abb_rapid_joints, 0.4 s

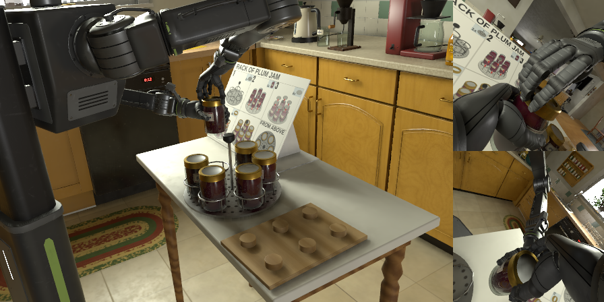R joints 105 37 -116 104 124 -44 -51, 464 -56 221, 4 -3 -100, -13 99 -3, 60, tips 12 3 104, 19 75 105, 3 77 105, -10 72 102, -23 72 92. L joints 47 36 -79 97 -17 10 153, 465 -70 175, -31 -94 -17, -95 32 -1, 54, tips 12 -4 104, 18 -70 105, 3 -71 105, -11 -73 102, -25 -76 91. Torso joints 731. Base. Camera -354 -848 532, 68 62 -39, 65 -75 -7
T_ROB_R: MoveAbsJ [104.5,37.5,-116.0,103.6,124.4,-43.5,-51.3], vmax, fine, tool0;
T_ROB_R: g_MoveTo 60.4;
T_ROB_R: Set_thumb [11.9,2.9,104.4];
T_ROB_R: Set_index [18.6,75.1,105.1];
T_ROB_R: Set_middle [3.5,76.8,105.0];
T_ROB_R: Set_ring [-10.3,72.4,102.2];
T_ROB_R: Set_little [-22.6,71.7,91.7];
T_ROB_L: MoveAbsJ [47.4,35.5,-79.5,96.8,-17.3,10.0,153.2], vmax, fine, tool0;
T_ROB_L: g_MoveTo 53.8;
T_ROB_L: Set_thumb [12.1,-3.8,104.1];
T_ROB_L: Set_index [17.6,-69.7,104.9];
T_ROB_L: Set_middle [3.0,-70.7,105.4];
T_ROB_L: Set_ring [-11.3,-73.4,102.2];
T_ROB_L: Set_little [-24.5,-75.5,91.4];
Set_torso [730.6];
Set_base [0.0,0.0,0.0];

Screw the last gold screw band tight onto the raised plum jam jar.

T_ROB_R: MoveAbsJ [128.4,24.7,-146.2,117.9,81.9,-9.0,31.0], vmax, fine, tool0;
T_ROB_R: g_MoveTo 45.6;
T_ROB_R: Set_thumb [13.1,23.8,103.2];
T_ROB_R: Set_index [16.6,64.0,105.1];
T_ROB_R: Set_middle [3.5,70.5,104.8];
T_ROB_R: Set_ring [-10.7,69.6,102.1];
T_ROB_L: MoveAbsJ [34.7,34.8,-70.1,107.5,-20.8,-13.8,149.6], vmax, fine, tool0;
T_ROB_L: g_MoveTo 39.1;
T_ROB_L: Set_thumb [16.1,-47.6,95.0];
T_ROB_L: Set_index [17.5,-43.5,99.9];
T_ROB_L: Set_middle [3.3,-56.0,102.1];
T_ROB_L: Set_ring [-11.4,-65.0,101.2];
T_ROB_L: Set_little [-24.5,-72.7,92.2];
Set_torso [729.6];
Set_base [0.0,0.1,0.0];
